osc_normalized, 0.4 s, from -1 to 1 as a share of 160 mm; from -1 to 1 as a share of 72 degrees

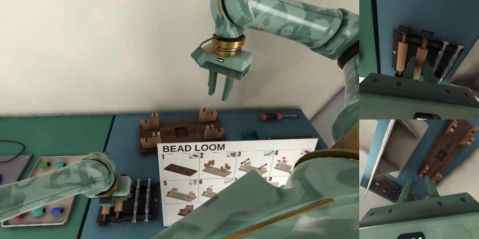R 343 -308 314, -7 0 -100, 93 36 -7, 32. L 322 60 44, -1 0 -100, -46 -89 1, 21. Base. Head -31 50. Camera 105 -39 610, 55 -32 -77, -51 -86 0

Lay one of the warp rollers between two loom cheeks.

[0.000, 0.000, 0.000, 0.000, 0.000, 0.000, 0.42, 0.490, 0.040, 0.376, 0.004, -0.005, 0.277, 1.00, 0.000, 0.000, 0.000, 0.000, 0.000]
